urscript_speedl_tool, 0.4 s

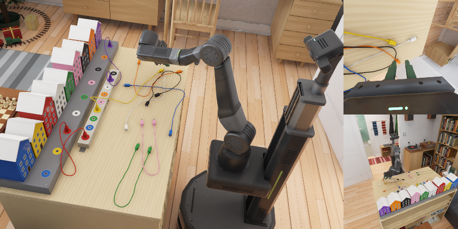R 54 1018 1421, 44 81 40, 7 -48 88, 24. Base. Camera 1962, 5 70 71, 100 -7 0

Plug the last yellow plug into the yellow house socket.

speedl(in_tool([0.057, -0.007, -0.026, -0.22, -0.34, -1.55]), a=5)
rq_move(200)
set_base([0.000, 0.000, 0.000])
